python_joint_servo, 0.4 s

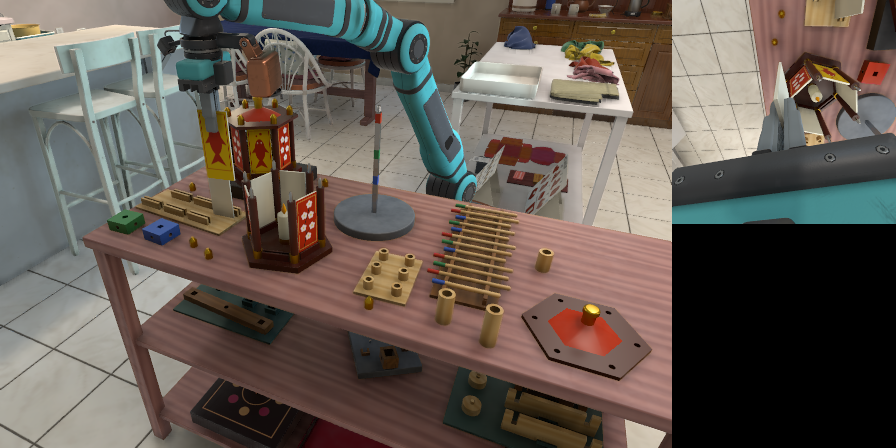R joints 24 29 50 0 101 -122, 845 -353 1060, 0 0 -100, -99 -13 0, 3. Camera 1522 172 1336, -79 -33 -51, -38 93 0
arm.servo_j([0.422, 0.501, 0.876, -0.001, 1.758, -2.124])
arm.gripper.move(0.003)

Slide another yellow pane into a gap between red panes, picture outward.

arm.servo_j([0.308, 0.441, 0.970, 0.000, 1.725, -2.056])
arm.gripper.move(0.000)
